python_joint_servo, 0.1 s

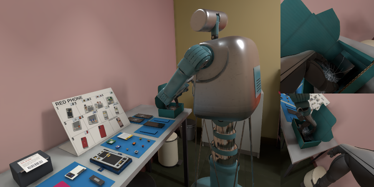R joints 2 88 -14 125 77 -40 1, 390 -328 153, 0 0 -100, 81 59 0, 96, tips 15 -12 123, 21 106 124, 4 106 125. L joints 50 -1 -82 91 5 -100 90, 417 -66 47, 2 1 -100, -98 -18 -2, 63, tips 15 -6 125, 21 -84 125, 4 -84 125. Torso joints 341. Base. Camera -271 951 433, 71 -68 -19, -70 -70 -9
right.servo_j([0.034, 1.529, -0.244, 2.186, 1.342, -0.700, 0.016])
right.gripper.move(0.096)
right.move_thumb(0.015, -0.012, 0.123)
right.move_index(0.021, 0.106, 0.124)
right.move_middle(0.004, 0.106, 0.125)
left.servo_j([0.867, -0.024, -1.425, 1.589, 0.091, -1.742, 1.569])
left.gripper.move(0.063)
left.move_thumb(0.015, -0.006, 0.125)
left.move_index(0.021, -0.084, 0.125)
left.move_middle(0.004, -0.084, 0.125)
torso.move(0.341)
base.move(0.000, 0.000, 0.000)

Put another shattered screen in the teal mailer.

left.servo_j([0.840, -0.023, -1.442, 1.533, 0.064, -1.678, 1.582])
left.gripper.move(0.048)
left.move_thumb(0.016, -0.026, 0.124)
left.move_index(0.020, -0.071, 0.124)
left.move_middle(0.004, -0.078, 0.125)
